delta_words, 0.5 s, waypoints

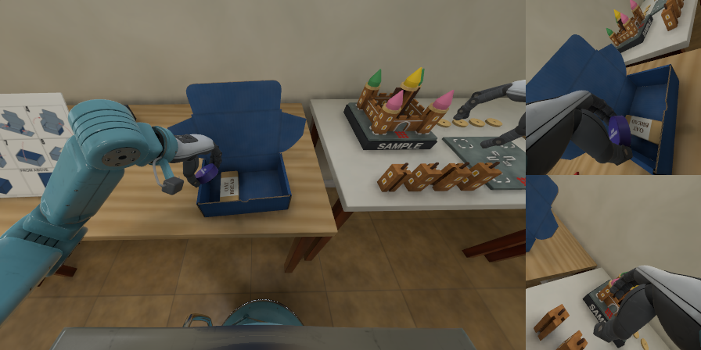R 456 238 317, -8 97 25, -29 -26 92, 60, tips 15 9 124, 21 84 125, 4 84 125. L -139 343 281, -4 100 7, -50 4 -86, 53, tips 15 -11 125, 21 -79 126, 4 -79 125. Base. Head 0 52. Camera 1301, 0 78 62, 100 0 0

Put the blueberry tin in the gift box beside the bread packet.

R tipaway 0 close 1t500501500i500500500m500500500 L right 98 down 18 away 45 tipaway 15 cw 22 tipleft 15 close 15t501490499i500505500m500504500 B500500500
